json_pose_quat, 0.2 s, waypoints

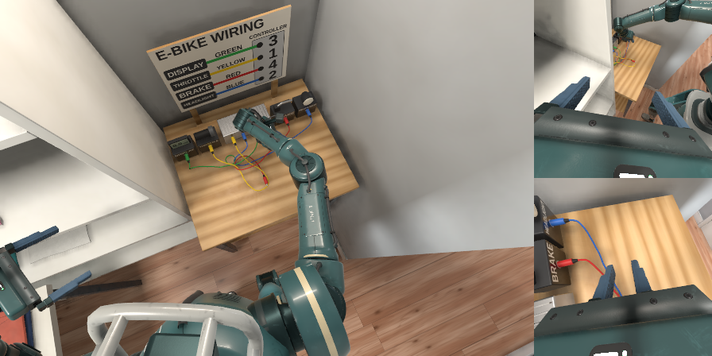R 542 -385 910, -25 -60 -76, -97 10 23, 30. L 336 212 1252, 34 -75 -56, -94 -33 -13, 110. Base. Camera 159 -171 1836, 29 -10 -95, -37 -93 -1
{"right": {"position": [0.542, -0.385, 0.910], "rotation": [0.317, 0.655, -0.672, 0.136], "gripper": 0.030}, "left": {"position": [0.336, 0.212, 1.252], "rotation": [0.222, 0.704, -0.535, 0.411], "gripper": 0.110}, "base": [0.000, 0.000, 0.000]}

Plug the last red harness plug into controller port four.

{"right": {"position": [0.528, -0.364, 0.909], "rotation": [0.318, 0.553, -0.763, 0.104]}}
